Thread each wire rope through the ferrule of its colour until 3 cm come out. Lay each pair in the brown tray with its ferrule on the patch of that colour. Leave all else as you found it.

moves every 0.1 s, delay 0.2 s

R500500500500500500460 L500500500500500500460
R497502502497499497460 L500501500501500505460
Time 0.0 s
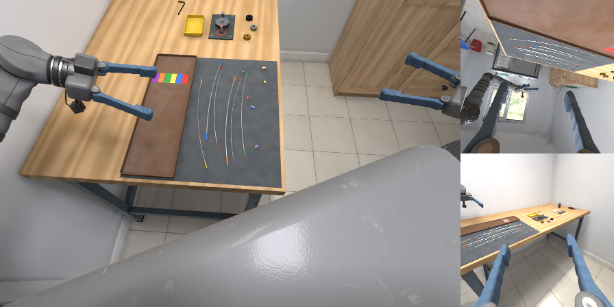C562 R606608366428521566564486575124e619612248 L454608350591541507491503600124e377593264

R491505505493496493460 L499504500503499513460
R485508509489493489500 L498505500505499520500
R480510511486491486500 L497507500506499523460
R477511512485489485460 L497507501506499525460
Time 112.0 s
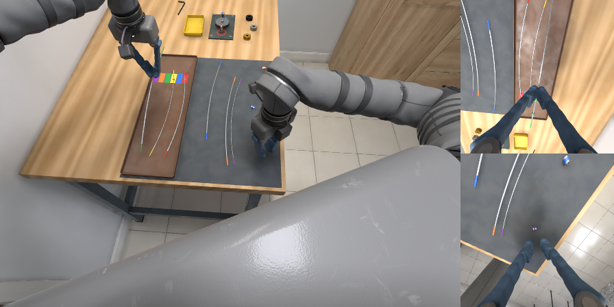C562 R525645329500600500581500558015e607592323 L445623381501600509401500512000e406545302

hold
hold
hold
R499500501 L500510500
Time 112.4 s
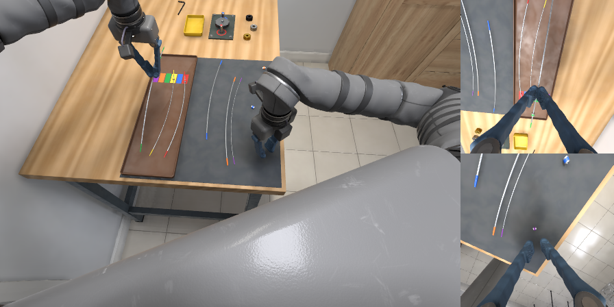C562 R525645329500600500581500558015e607592323 L445623381501600509401500512000e406545302

R498501502e499497503 L500520501499499500500
R497502504e498495505 L501532506498497500500
R496502506500501500500e497494506 L502539511498495501500
R495502507e496495507 L502541514498494501500
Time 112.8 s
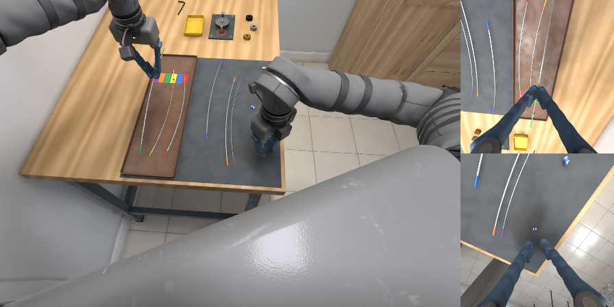C562 R524645330500600500581500558015e606592324 L445627382501600508401500511000e407548303

R494503508e495496507 L502541513498494501500
R493503509500501500500e494496507 L501536511499494500500
R492504510500502500500e494496507 L501532508499494500500
R492504511e494496507 L501526506499495500500
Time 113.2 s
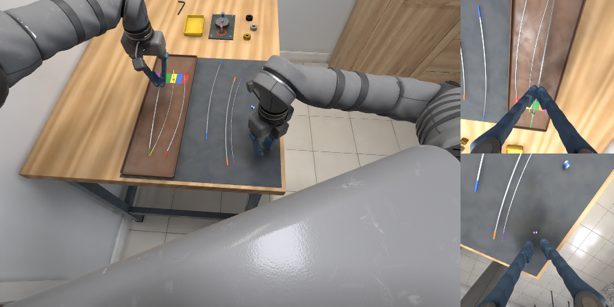C562 R523646332500600500582500558015e605590326 L445638385500600505400500505000e417557306

R492504511e494496507 L501522503
R493504510500501501500e495496507 L500516502499498501500
R494505509e496496506 L500512501
R495506508e496496505 L500508501
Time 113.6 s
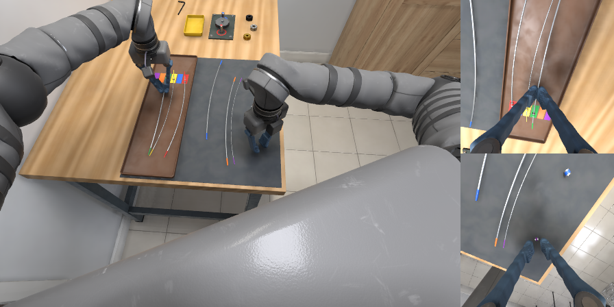C562 R520647335500600500583500556015e603589328 L446647387500600503400500500000e423562307

R496506506e497496505 L500506501499500500500
R497506505500500500500e497496504 L500505500498500500500
R498506503e498495504
R498505502e499495504 L500502500498500500500
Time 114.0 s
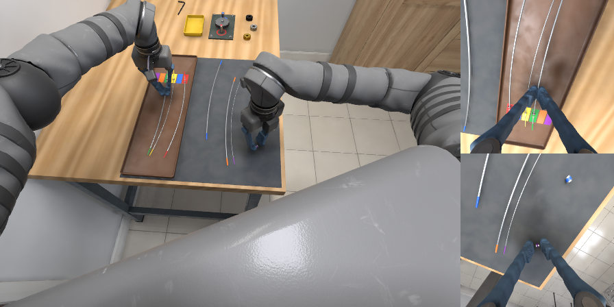C562 R519649337500600500583500556015e602588330 L445649387500600503400500500000e426564307

R499505501e499495503 L500502500498500500500
Re500494503 L500501500498500500500
R500503501 L500501500
R500503501
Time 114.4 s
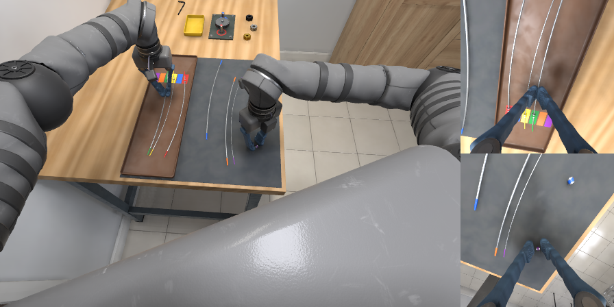C562 R518650338500600500583500556015e601586331 L446650387500600500400500500000e430565308

R500503501
R500503500
hold
R500503500500500500493 L500500500499500500510
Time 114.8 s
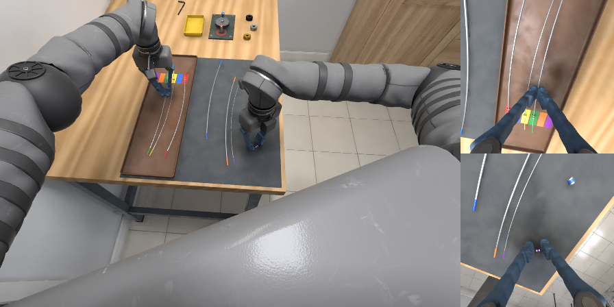C562 R518651338500600500583500556015e601586331 L445650387500600499400500500000e432565308

hold
L500501500500500500508
L500501500
hold
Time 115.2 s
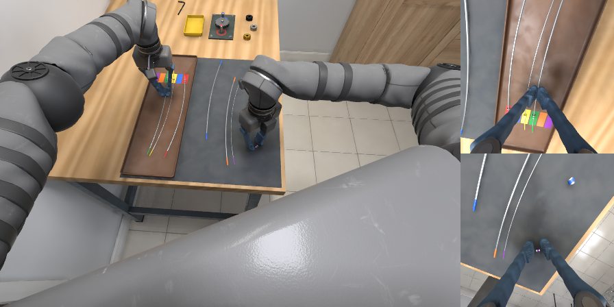C562 R518651338500600500583500556015e601586331 L446650387500600499400500500009e433565308

R500502500500500500497
L500502500500500500497
L500501500
L500501500500500500505
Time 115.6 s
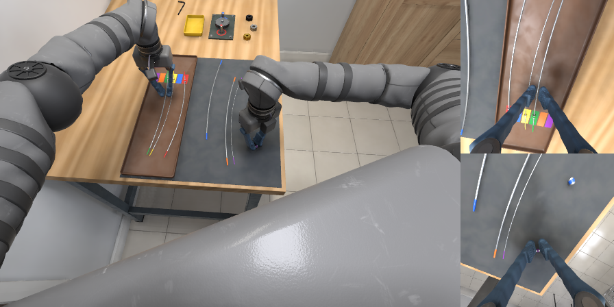C562 R518651338500600500583500556007e601586331 L446650387500600499400500500003e432565308

hold
hold
hold
hold
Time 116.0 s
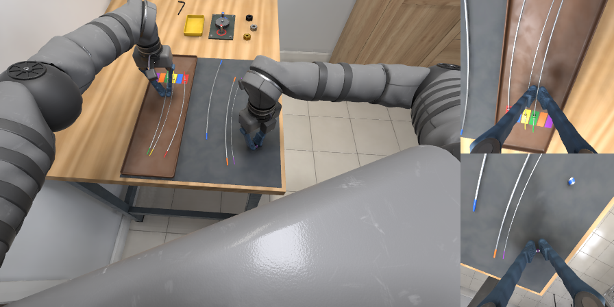C562 R518651338500600500583500556007e601586331 L445650388500600500400500500005e432565308

hold
hold
hold
hold
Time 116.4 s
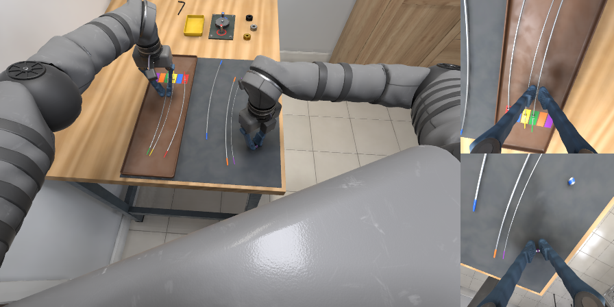C562 R518651338500600500583500556007e601586331 L445650388500600500400500500005e432565308

hold
hold
hold
R500497500500498501500 L500494500
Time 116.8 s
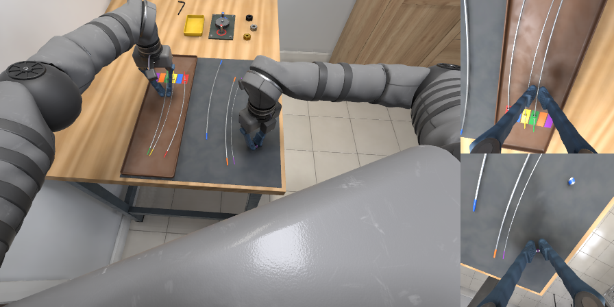C562 R518651338500600500583500556007e601586331 L445650388500600500400500500005e432565308

R500492500501494502500 L500486500499502500500
R499487500502490505500 L500478500500512503500
R498484499503486506500 L501473498501524505500
R497484497503484508500 L501472496501535508500
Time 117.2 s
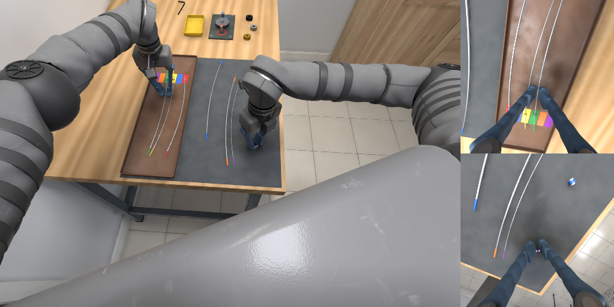C562 R518650338499600500581501559007e603585331 L445648387500600499400500501006e430563308

R495485495503483508500 L502473494502542509500
R494487493503483508500 L503475492502545509500
R493489491503482508500 L504476489502546509500
R492491490503482508500 L505478487501547510500e475475495
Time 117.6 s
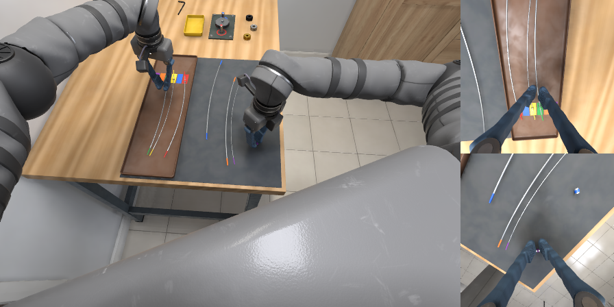C562 R517645337490599503568505573007e607582329 L446639386491600504410490542006e423555308

R492492489503482508500 L507479485501547510500
R491494489503483508500 L509482483501547510500
R490495490503483508500 L510484482501547510500
R489497491503483508500 L511486481502547510500
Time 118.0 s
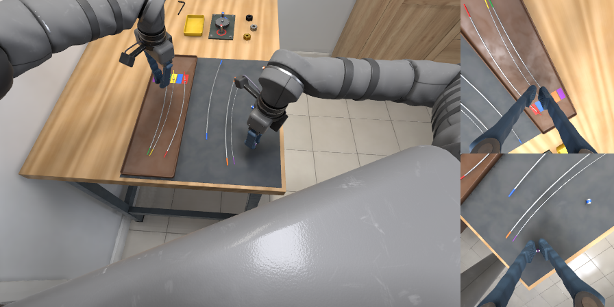C562 R514642334481598504553507585007e610581327 L448632382484598512443481580006e415547306

R489498493503482508500 L511488480502547510500
R489499493503482508500 L511489479501547510500
R489500492503482508500 L511491478501547510500
R489500490503483509500 L512491478501546510500
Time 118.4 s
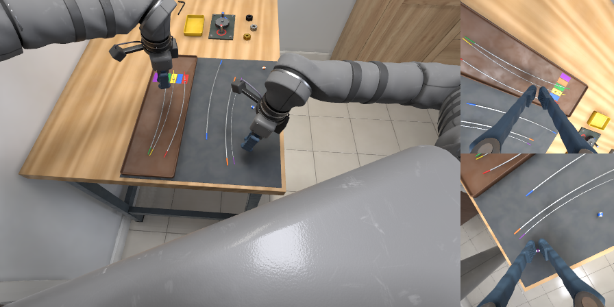C562 R511641331473596503537508592007e613580325 L451628377482596522485475596006e409539303

R490501488503483509500 L513492478501546509500
R491502486503483509500 L513493478501547509500
R492503485503482508500 L513493477501547510500
R493505484503482508500 L513495477502547510500
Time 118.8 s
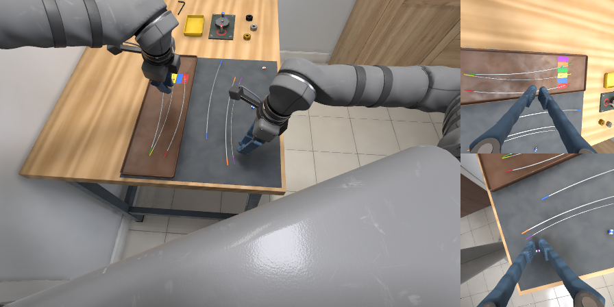C562 R508642328463593499516507598007e615580323 L455625369486593533541475587006e403533300

R493506484503482508500 L514495477502547510500
R495508485504483508500 L514496476502547510500
R495511485503483508500 L514497476502547510500
R497514488503485507500 L514498476501547510500
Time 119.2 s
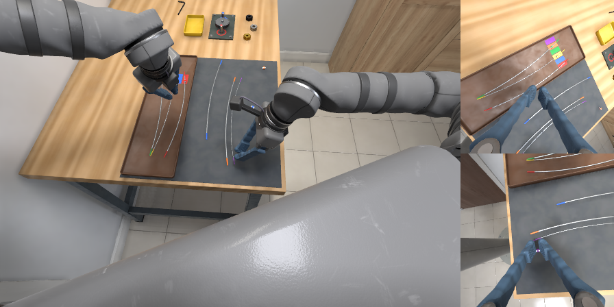C562 R506643324457590495499505600007e618580320 L459624363494592540577479560006e399527297

R499516491502488506500 L514500475501545509500
R500515495 L515501472501533507500
R500513497501496502508 L515503470500520504500
R500509498 L512503476
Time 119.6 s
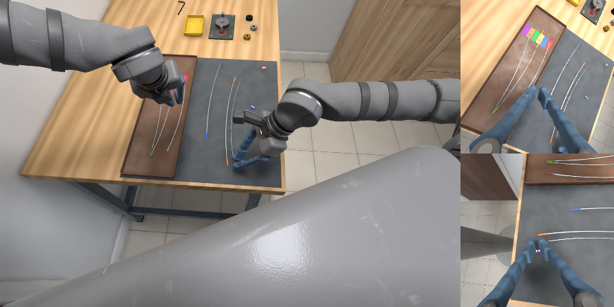C562 R505648320451587491482501598007e619581318 L464623355506591542599489511006e396523293

L508502486500504500500
hold
hold
L500500500
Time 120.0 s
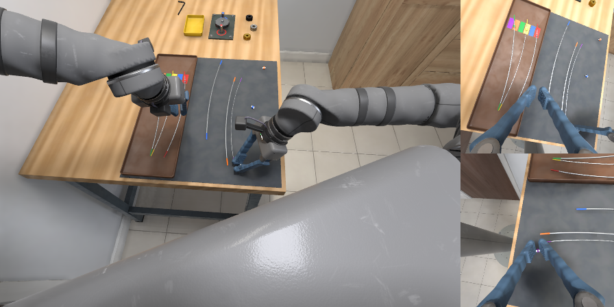C562 R505650320451587491481499598013e619582318 L467624349508591542599490503006e396522293

hold
hold
hold
hold
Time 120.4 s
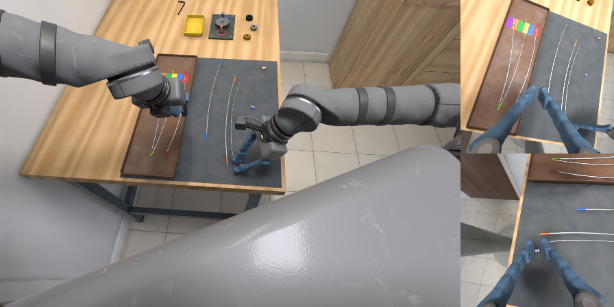C562 R505650320451587491481499598015e619582318 L467624349508591542599490502006e395522293

hold
R500494501496501496500 L496500487497500501500
R500488505492501492500 L492501473495500501500
R499486514488501488500 L489502454491500502500
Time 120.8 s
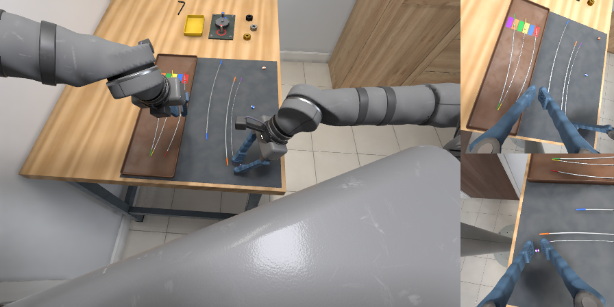C562 R505649320451587490481500598015e619582318 L467624348508591541599490503006e395522293

R498489523485501486485 L489504441488500502507
R497494529484501485500 L500510434486500503500
R497498533484501484500 L514517433485500503500
R496500534484500484500 L531523441485500503500
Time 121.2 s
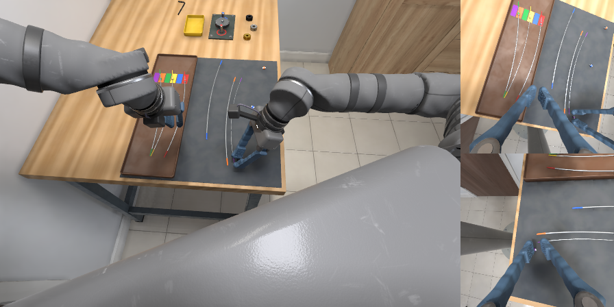C562 R505646324461590480483514598015e611582326 L464625335507594533600492503006e392520290

R497501535484501484500 L545528450485500503500
R496501535484501484500 L554530459485500503500
R496501534484501484500 L559531464485500503500
R496501534485501484500 L561532466485500503500
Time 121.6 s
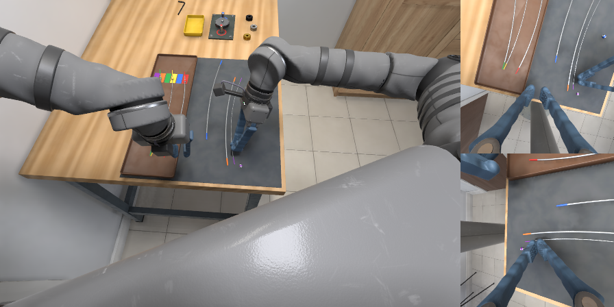C562 R504647335476591465488533593000e598582336 L473632317503598519600496504013e403524298

R496500534485501485500 L560531467486500502500
R497500533486501486500 L554527471490500501500
R497500529487501487500 L544522477
R498500521491500491500 L529514485
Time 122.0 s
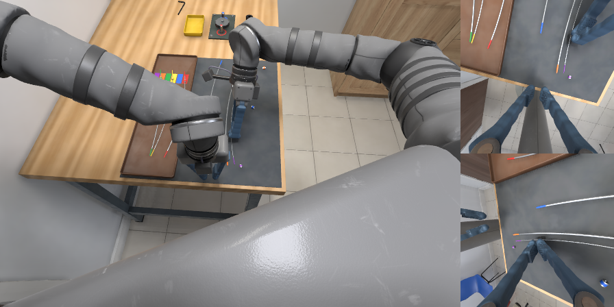C562 R503647345491586449496551586000e582579344 L492642307500600503600500505013e422534307

L516508492
hold
hold
R499500501501500499500
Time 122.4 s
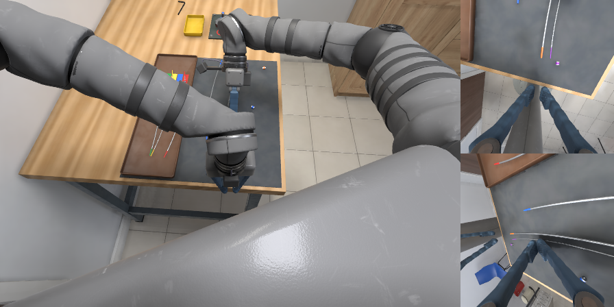C562 R502647352499580441501559580000e573577347 L501646302500600500600500505013e430538309

hold
hold
hold
hold
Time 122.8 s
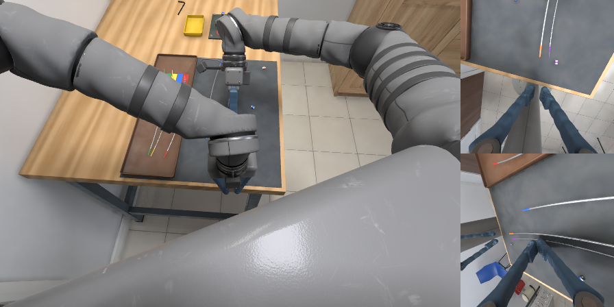C562 R502647352499581441502559581000e572577347 L501646302500600500600500505013e429538309

hold
hold
R500504500
R501508499
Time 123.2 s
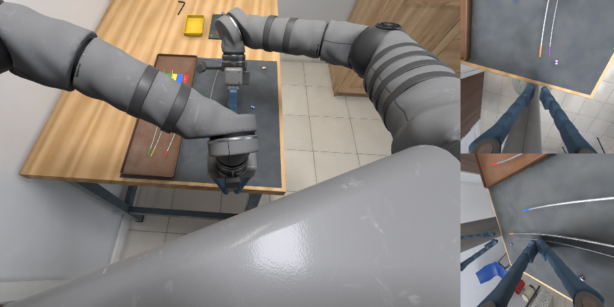C562 R502647352499581441502559581000e572577347 L501646302500600500600500505013e429538309

R501510499
R500509499
R500506496
R500504490
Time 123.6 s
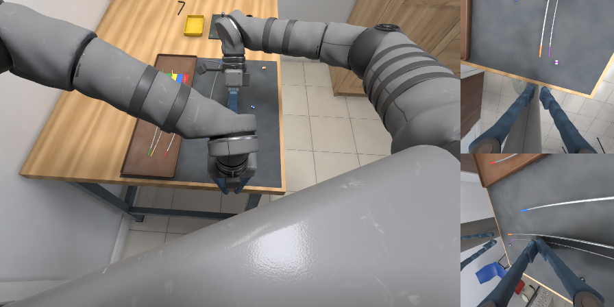C562 R502649352499581441502559581000e572578347 L501646302500600500600500505013e429538309

R500502477
R500502465
R500502453
R501502446
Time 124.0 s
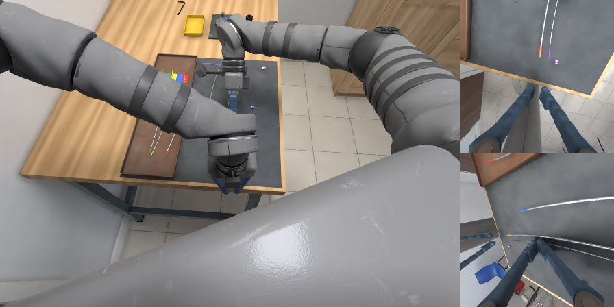C562 R502650348499581442502558581000e574579346 L501646302500600500600500505013e429538309

R501502442
R501501440
R501501440
R501502441
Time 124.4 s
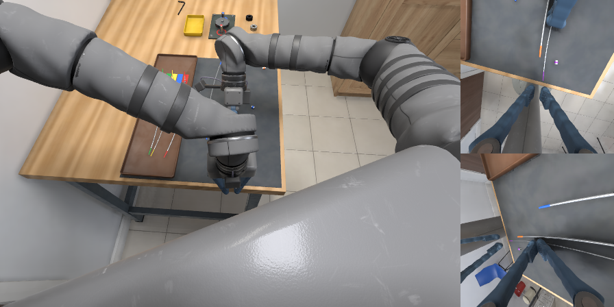C562 R502650333499582442502558582000e581583343 L501646302500600500600500505013e429538309

R501503446
R500504454
R500504467
hold
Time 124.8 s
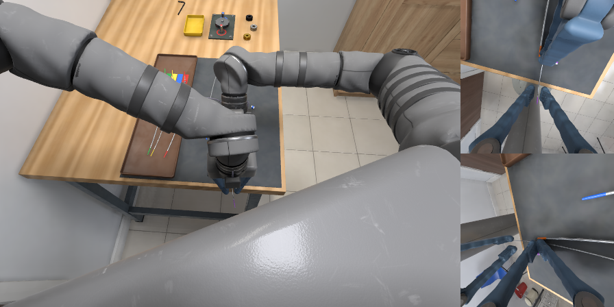C562 R502650316499582442502558582000e585587340 L501646302500600500600500505013e429538309

hold
hold
hold
hold
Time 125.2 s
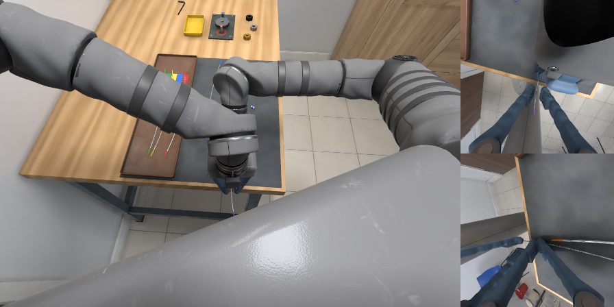C562 R502650311499582442502558582000e585588339 L501646302500600500600500505013e429538309

R502504493 L499508500
R502504491 L499515501
L499519500
L500516500
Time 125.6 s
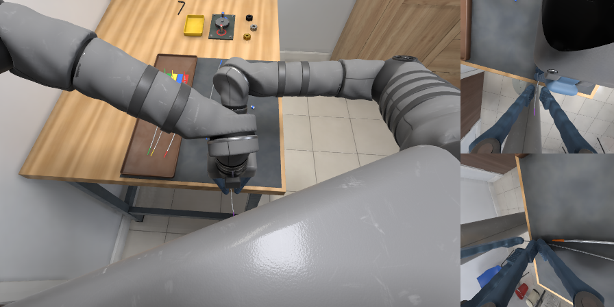C562 R502650310499581442501558581000e585588339 L501648302500600500600500505013e430539309

L500510499
L500505500
hold
hold
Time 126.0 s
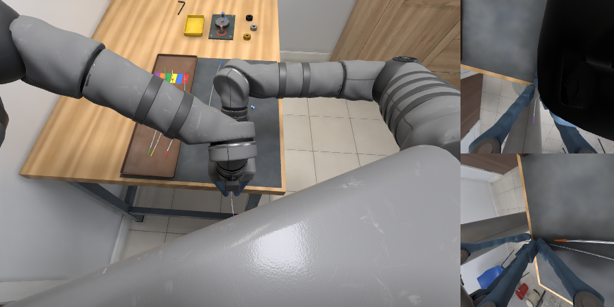C562 R502650310499582442502558581000e586588338 L501651302500600500600500505013e430542309

L500503500500500500494
L500503500500500500494
L500503500500500500494
L500503500500500500495
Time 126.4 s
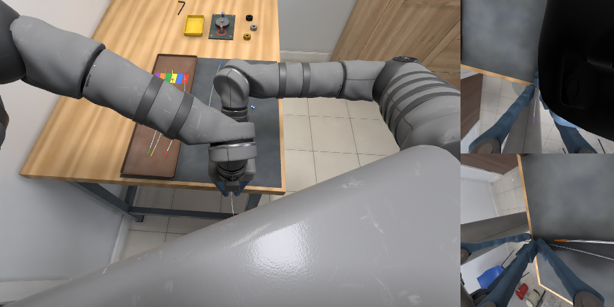C562 R502650310499581442502558581000e586588338 L501652302500600500600500505010e430542309

L500502500500500500495
hold
hold
hold
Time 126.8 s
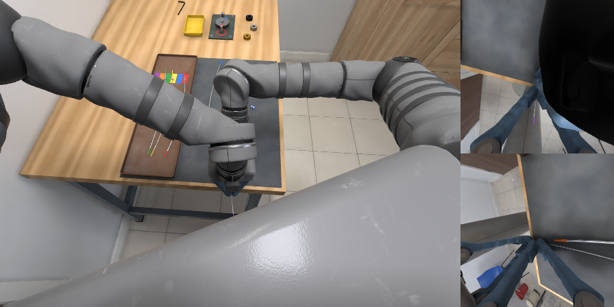C562 R502650310498581442502558581000e586588338 L501652302500600500600500505000e431542309

hold
hold
hold
hold
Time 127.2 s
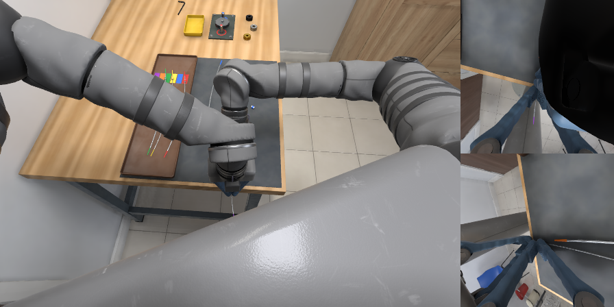C562 R502650310498581442502558581000e586588338 L501652302500600500600500505000e431542309

hold
hold
hold
hold
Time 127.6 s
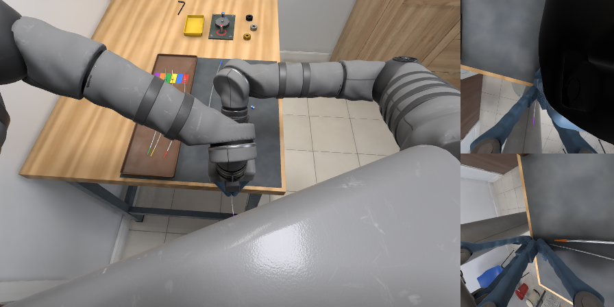C562 R502650310498581442502558581000e586588338 L501652302500600500600500505000e431542309

hold
hold
hold
hold
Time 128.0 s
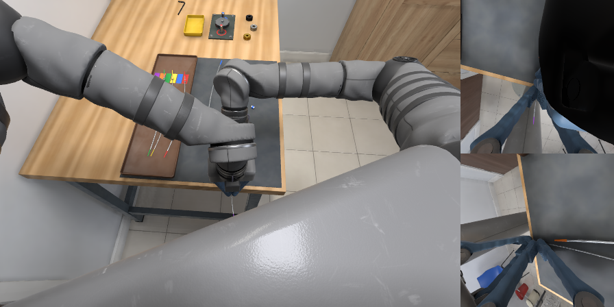C562 R502650310498581442502558581000e586588338 L501652302500600500600500505000e431542309

hold
hold
hold
hold
